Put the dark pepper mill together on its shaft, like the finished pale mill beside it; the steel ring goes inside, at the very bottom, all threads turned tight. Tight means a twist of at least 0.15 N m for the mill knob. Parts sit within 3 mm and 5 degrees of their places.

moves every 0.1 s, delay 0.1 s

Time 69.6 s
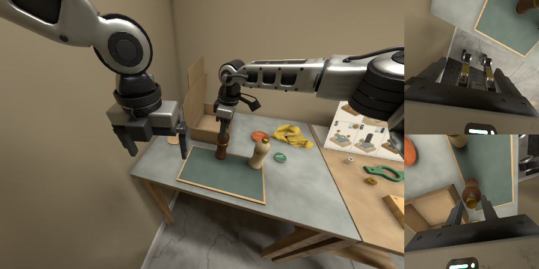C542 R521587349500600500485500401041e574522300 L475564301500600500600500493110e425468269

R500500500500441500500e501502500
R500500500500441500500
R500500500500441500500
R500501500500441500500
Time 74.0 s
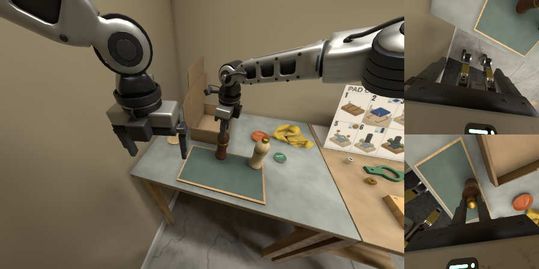C542 R521588349500600500548500588024e568511299 L475564301500600500600500493110e425468269

R500503500500501500500
hold
hold
R500503500500500500517
hold
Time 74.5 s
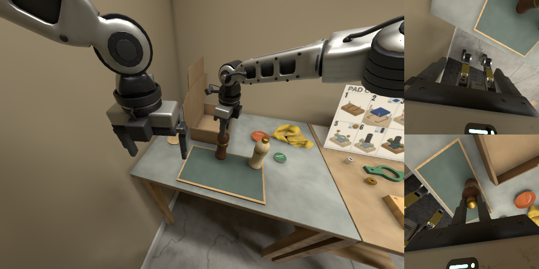C542 R521588349500600500550500586024e568511299 L475564301500600500600500493110e425468269

hold
hold
R500500500500497500500
R500499500500485500500
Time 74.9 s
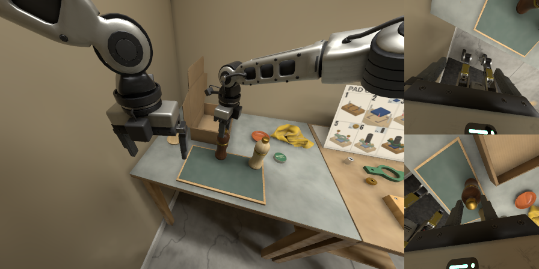C542 R521588349500600500550500586041e568511299 L475564301500600500600500493110e425468269

R500498500500471500500
R500499500500458500500
R500499500500450500500
R501499500500447500500
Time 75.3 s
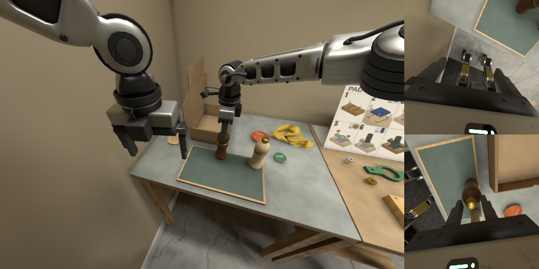C542 R521588349500600500513500599041e569512299 L475564301500600500600500493110e425468269

R500500500500446500500
R500501500500446500500
R500500500500446500500
R500500500500446500500
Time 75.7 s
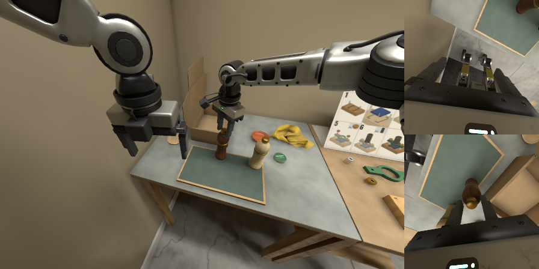C542 R521588349500600500437500578041e571516299 L475564301500600500600500493110e425468269

R500500500500446500500
R500500500500446500500
R500500500500446500500e501502500
R500500500500446500500
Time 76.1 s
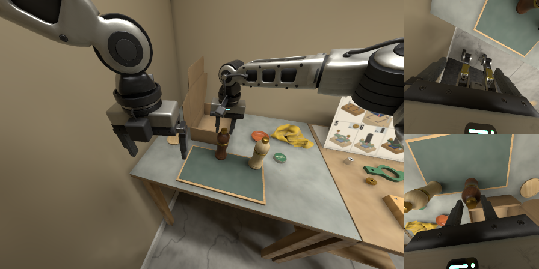C542 R521588349500600500400500508041e572519300 L475564301500600500600500493110e425468269

R500500501500446500500
R500500500500446500500
R500500500500448500500
R500500500500458500500
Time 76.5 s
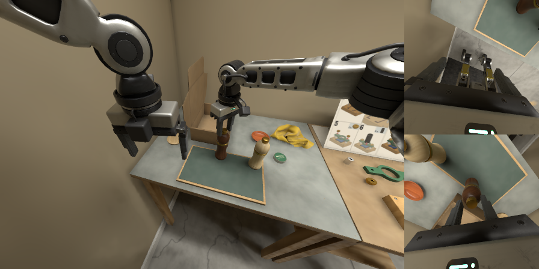C542 R521588349500600500425500433041e573520300 L475564301500600500600500493110e425468269

R500500500500471501460
R500500500500485501500
R500501500500495500500
hold
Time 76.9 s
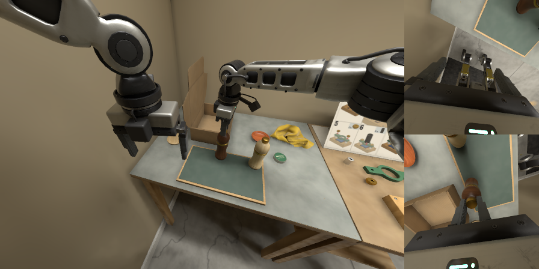C542 R521588349500600500463500407024e573522300 L475564301500600500600500493110e425468269

R500501500500503500500
R500503500500516500500
R500506500500531500500
R500507500500545500500
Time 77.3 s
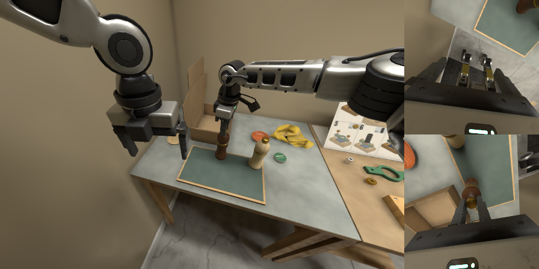C542 R521588349500600500455500411024e573522300 L475564301500600500600500493110e425468269

R500508500500555500500e497495500
R500509500499559500500
R501509500499559500500
R500510500499559500500
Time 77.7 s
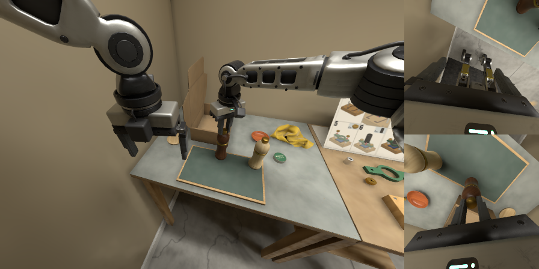C542 R521588349500600500406500466024e572519300 L475564301500600500600500493110e425468269

R500510500499559500500
R500510500499559500500
R500509500499559500500
R500509499499559500500
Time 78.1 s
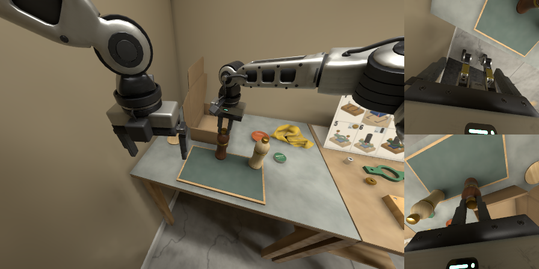C542 R521588349500600500414499550024e572517300 L475564301500600500600500493110e425468269

R500509500499559500500
R500509500499559500500e494494500
R500508500499557500500
R500507500500546499500
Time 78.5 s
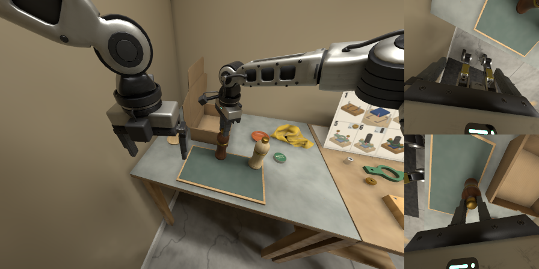C542 R521589349500600500493500600024e570514300 L475564301500600500600500493110e425468269

R501506499499533499500
R501506499499518500500
hold
hold
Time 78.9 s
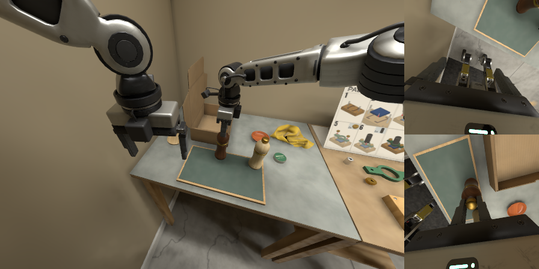C542 R521589349500600500532500595024e569513299 L475564301500600500600500493110e425468269

R501504499
R500502499500501500526
R500501499
hold
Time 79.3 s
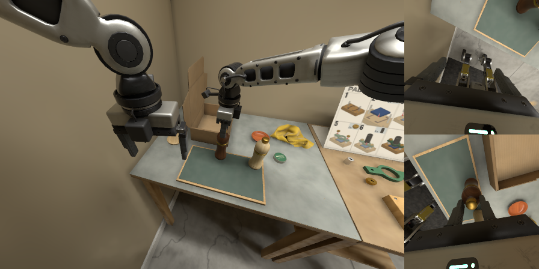C542 R521589349500600500533500594049e569512299 L475564301500600500600500493110e425468269

R500499500
R500498500
R500488500
R500475499
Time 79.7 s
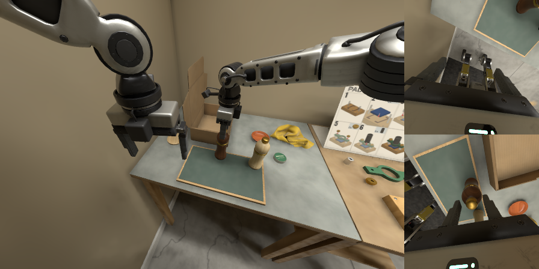C542 R521587349500600500533500594050e569511299 L475564301500600500600500493110e425468269

R499462493
R498457487
R498465487
R498479490
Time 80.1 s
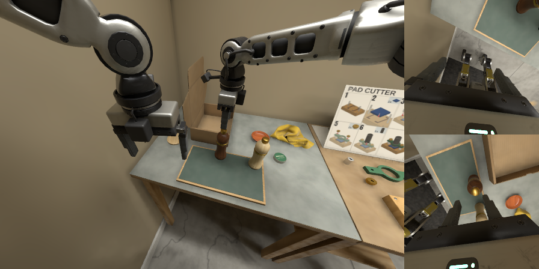C542 R521571345500600501533499594050e572502295 L475564301500600500600500493110e425468269

R498490494499500500500
R499495496
hold
hold
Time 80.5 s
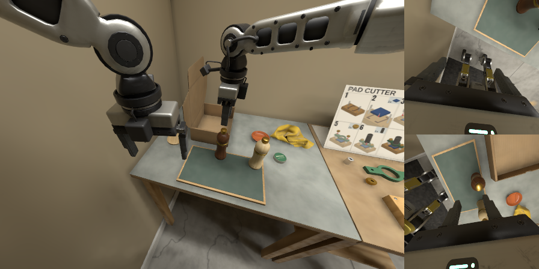C542 R520568343500600500533500594050e572501294 L475564301500600500600500493110e425468269

hold
hold
hold
hold
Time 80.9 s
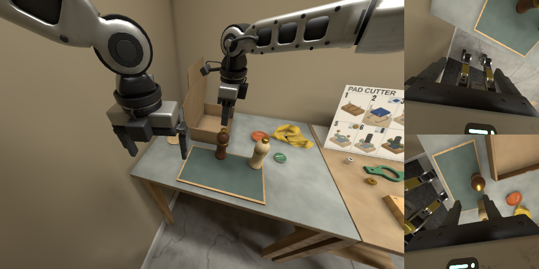C542 R520568343500600500533500594050e572501294 L475564301500600500600500493110e425468269

hold
hold
hold
hold
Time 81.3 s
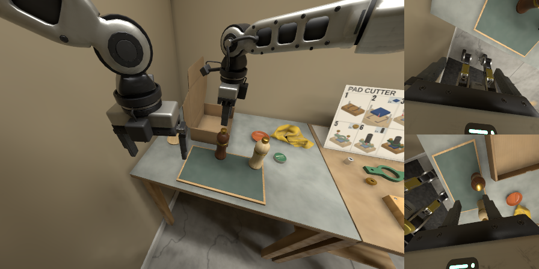C542 R520568343500600500533500594050e572501294 L475564301500600500600500493110e425468269

done
